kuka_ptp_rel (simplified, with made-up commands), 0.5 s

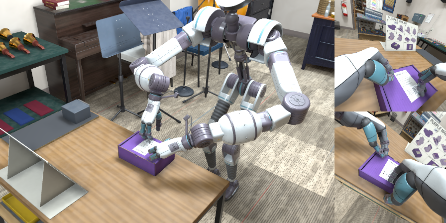R joints 85 25 -61 98 41 -90 52, 760 8 902, -18 -1 -98, 98 12 -18, 50, tips 22 22 153, 29 90 155, 5 95 154. L joints 92 46 -78 83 99 -28 31, 870 116 900, -6 -73 -68, -100 9 -1, 0, tips 22 -52 152, 30 -68 154, 6 -62 153. Torso joints 445. Base. Camera 1724 938 1841, -64 -56 -52, -67 74 2

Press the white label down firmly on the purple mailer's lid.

R: PTP_REL {A1 -0.29, A2 1.31, A3 0.58, A4 0.08, A5 0.50, A6 0.64, A7 -1.07}
R: GRIP(51.3)
R: SET_index({index_x 0.8, index_y 4.7, index_z 0.1})
L: PTP_REL {A1 0.06, A2 -0.06, A3 -0.07, A4 -0.01, A5 -0.13, A6 0.01, A7 0.15}
L: GRIP(0.3)
